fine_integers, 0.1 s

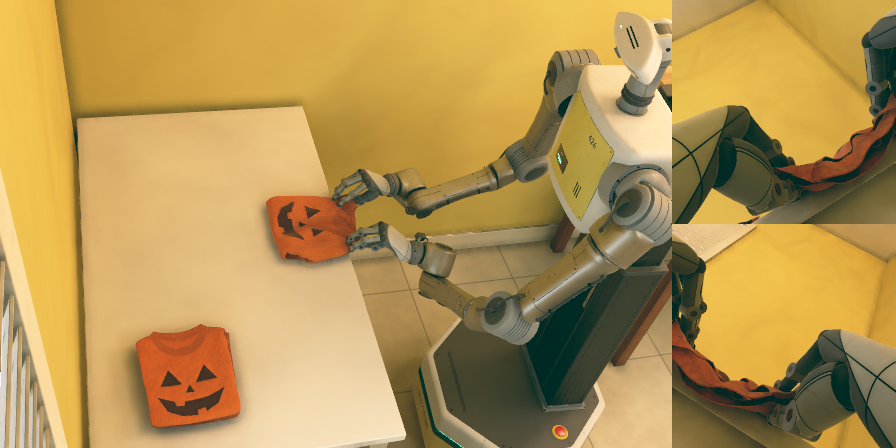R 585 -246 799, 88 28 -39, 37 11 92, 2, tips 16 38 135, 26 55 136, 1 57 137, -11 49 131. L 574 -102 799, 91 -13 -38, -38 5 -92, 2, tips 16 -38 135, 26 -54 136, 10 -58 138, -11 -52 132. Base. Camera 1003 1271 2365, -18 -66 -72, -98 14 12
58515,-24638,79873,12887,17597,11745,214,1635,3757,13476,2580,5522,13608,133,5659,13701,-1114,4934,13090,57396,-10215,79850,-14025,16203,-10818,180,1644,-3828,13509,2634,-5425,13578,1038,-5831,13818,-1097,-5203,13188,0,0,0

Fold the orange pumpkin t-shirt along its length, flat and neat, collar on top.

59020,-24613,82071,13098,17953,11370,0,2191,7775,11491,1883,3143,12406,560,4119,12861,-1106,5126,13169,57898,-10171,82162,-14300,16543,-10494,0,2244,-8029,11408,1877,-3114,12434,499,-4022,12888,-1097,-5208,13132,16,1,0
